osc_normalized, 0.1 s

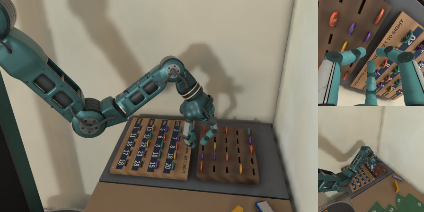R 498 241 73, 0 0 -100, -98 -18 0, 23, tips 0 -20 152, 17 10 152, -17 10 153. Base. Camera 679 -511 628, -32 81 -49, 94 35 -4

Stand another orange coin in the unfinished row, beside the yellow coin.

[0.126, -0.001, 0.000, 0.000, 0.000, 0.000, 0.68, 0.000, 0.000, 0.000, 0.000, 0.000, 0.000, 0.000, 0.000, 0.000, 0.000, 0.000, 0.000]
